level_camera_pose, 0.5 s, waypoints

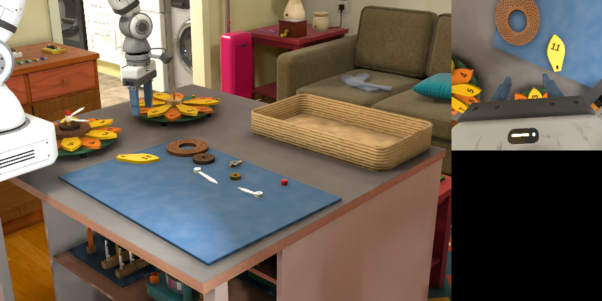R -240 501 1636, 0 100 1, -34 1 -94, 66. Base. Camera 625, -1 36 93, 100 2 0
R440625659500600501466501406066 B500500500

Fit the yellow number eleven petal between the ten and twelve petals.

R440637636500600500481500402066
